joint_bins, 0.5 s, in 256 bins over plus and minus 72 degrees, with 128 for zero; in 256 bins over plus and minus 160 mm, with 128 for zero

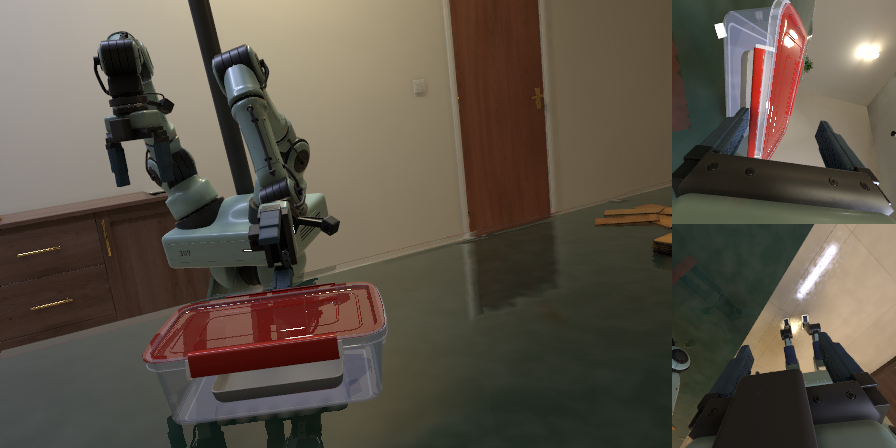R joints -55 35 -21 74 -9 78 37, 356 72 262, 0 0 -100, 0 -100 0, 94. L joints -14 40 -48 108 -6 -47 -73, 522 415 124, 89 34 -31, 29 11 95, 94. Torso joints 282. Camera 1218 794 330, -91 -36 -19, -34 93 -13

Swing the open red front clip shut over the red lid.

128 128 128 128 128 128 128 255 128 128 128 123 127 134 129 255 128
